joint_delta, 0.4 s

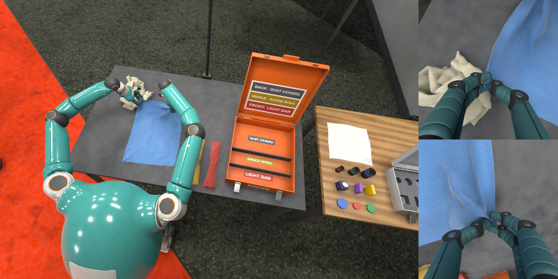R joints 131 40 -86 58 92 -90 58, 680 -103 71, 16 -13 -98, 96 -19 19, 0, tips 0 -3 141, 12 9 144, -12 4 144. L joints 116 58 -68 78 -88 72 -110, 685 117 76, 31 -30 -90, -89 -43 -17, 0, tips 0 1 145, 12 -2 146, -12 -6 147. Torso joints 316. Base. Camera -39 -367 1124, 46 3 -89, 17 -99 5

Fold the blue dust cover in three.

R514539499612482494605500t500517489i500483492m500485492 L498549502613463484567501t500472480i500520488m500524487 B500500500
